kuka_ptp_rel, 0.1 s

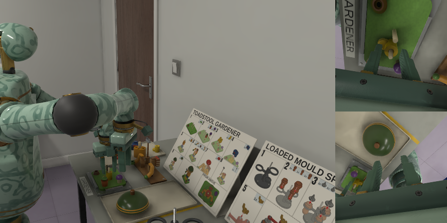R joints 129 58 -118 124 -107 94 -112, 410 -254 196, 0 1 -100, -57 -82 -1, 37. L joints 62 10 -69 103 109 -139 -131, 402 -3 59, 0 0 -100, 100 8 0, 34. Torso joints 292. Base. Camera 194 -1164 654, 35 89 -29, 93 -37 1

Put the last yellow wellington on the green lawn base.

L: PTP_REL {A1 4.73, A2 0.93, A3 -0.86, A4 0.28, A5 4.54, A6 1.04, A7 5.58}
